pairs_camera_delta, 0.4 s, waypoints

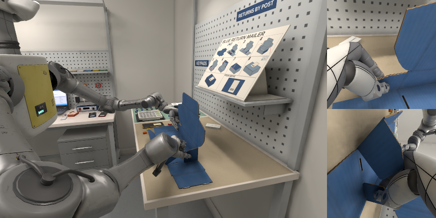R 102 193 710, 76 46 46, -35 -32 88, 0, tips 17 43 133, 18 55 136, 7 49 67, -11 47 60. L 91 104 963, 18 90 -39, -97 10 -22, 0, tips 17 -41 134, 18 -54 135, 7 -48 68, -11 -47 60. Base. Camera 425, -2 -96 -28

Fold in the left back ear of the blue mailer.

R: position x=-3 y=+13 z=+1 rotation rx=-0.4 ry=-0.5 rz=+0.3 thumb thumb_x=+3 thumb_y=+28 thumb_z=-13 index index_x=+6 index_y=-30 index_z=-16 middle middle_x=+0 middle_y=+0 middle_z=+0 ring ring_x=+0 ring_y=-1 ring_z=+0 | L: position x=-3 y=+12 z=+3 rotation rx=+0.1 ry=-0.3 rz=+0.0 thumb thumb_x=+1 thumb_y=-20 thumb_z=-8 index index_x=+4 index_y=+20 index_z=-10 middle middle_x=+0 middle_y=+0 middle_z=+0 ring ring_x=+0 ring_y=+1 ring_z=+0 | base forward=+0 left=+0 turn_left=+0.0
